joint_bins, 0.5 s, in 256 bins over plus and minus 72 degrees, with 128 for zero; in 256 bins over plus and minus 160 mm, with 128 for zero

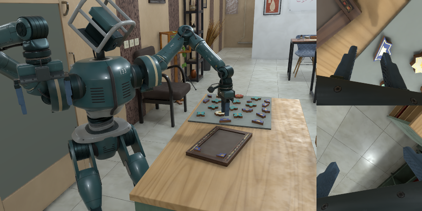R joints -25 134 46 93 -49 98 -147, 412 -290 1153, 0 0 -100, 0 100 0, 110. L joints 26 127 -63 112 -65 52 -128, 217 566 879, 1 1 -100, -91 40 -1, 41. Torso joints 329. Base. Camera 1202 -369 1384, -83 46 -32, 50 87 -5

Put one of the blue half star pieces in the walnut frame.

128 128 128 128 128 128 128 255 134 128 114 123 129 124 106 96 128 128 128 128
